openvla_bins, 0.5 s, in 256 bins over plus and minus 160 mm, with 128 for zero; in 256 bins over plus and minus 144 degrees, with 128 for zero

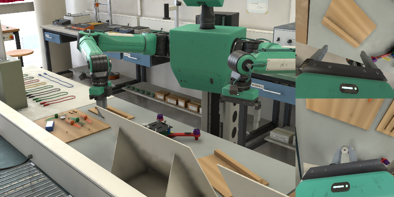R -187 57 1535, 3 94 33, 36 -32 87, 24. L 312 80 1270, 4 94 33, -79 -17 58, 110. Base. Camera 680, -4 -94 -33

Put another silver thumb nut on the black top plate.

195 128 120 126 92 115 1 128 128 128 128 128 128 255 128 128 128
